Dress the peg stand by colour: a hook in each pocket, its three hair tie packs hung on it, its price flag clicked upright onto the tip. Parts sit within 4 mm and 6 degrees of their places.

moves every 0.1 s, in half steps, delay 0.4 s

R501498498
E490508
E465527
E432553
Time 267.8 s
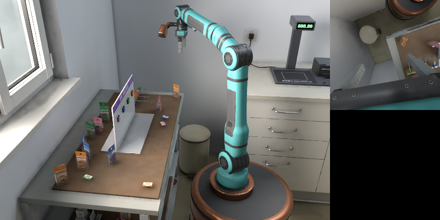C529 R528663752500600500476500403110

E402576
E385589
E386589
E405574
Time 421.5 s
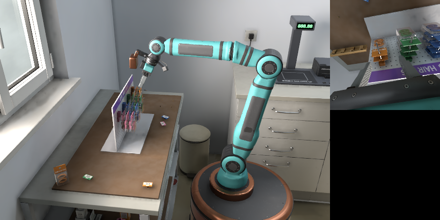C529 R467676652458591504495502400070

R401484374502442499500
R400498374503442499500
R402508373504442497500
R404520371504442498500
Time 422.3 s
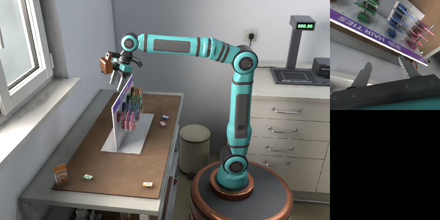C529 R436665612465593486558510419070

R431558373506438491500
R435560374507436492500
R436562373505436491500
R438562375504438492500
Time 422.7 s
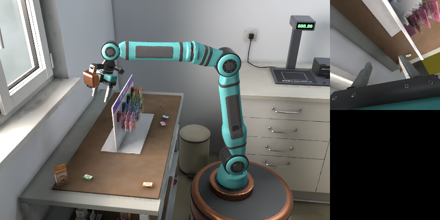C529 R421671590474595480582511444070

R440564376502440491500
R442564374501440492500
R442564374500440492500
R443562379498442494500
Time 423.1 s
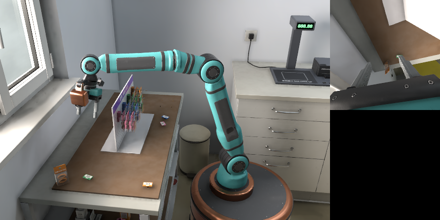C529 R411680571486596477596508474070

R446558385497444495500
R456550399497452497500
R464542417497460497500
R473530439498472499500
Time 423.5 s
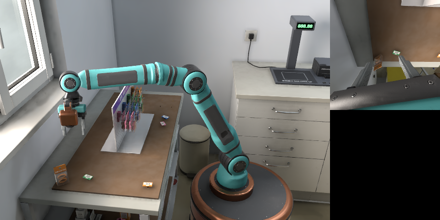C529 R400691549499597477599503510070

R481520460498482499500
R491508479498490499500
hold
hold
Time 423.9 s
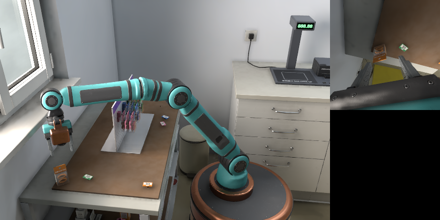C529 R390702528510597477590501543070

hold
hold
hold
hold
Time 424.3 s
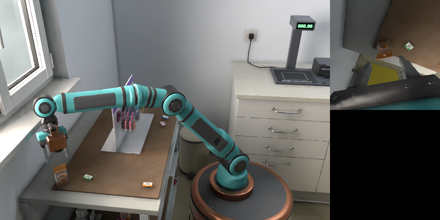C529 R387705523513597478586500551070

R502496504
hold
hold
R503494502
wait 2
R503512499
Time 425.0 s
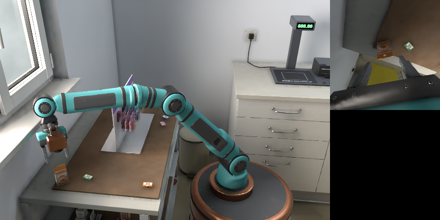C529 R387705523513597478586500551070

R504530498500502500500
R507550492
R511556490
R509550489
R507538492
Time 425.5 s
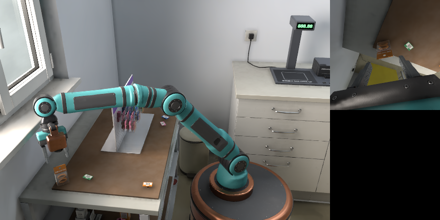C529 R387705523513597478586500551070

R505520496
R504508500
hold
hold
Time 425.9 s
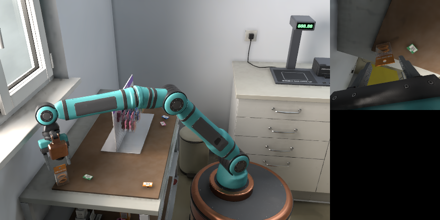C529 R388715521513597477586500550070

hold
R502496501500500500477
hold
hold
